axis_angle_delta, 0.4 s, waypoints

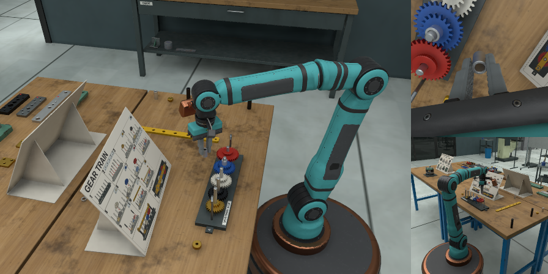R 432 247 987, 1 0 -100, 63 78 0, 18. Base. Camera 13 1190 1818, 32 -73 -60, -91 -40 0

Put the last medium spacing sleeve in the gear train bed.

position: -7.9 3.8 2.1; rotation: 0.11 0.08 0.99 4.6; gripper: 0.9
base: 0.0 0.0 0.0
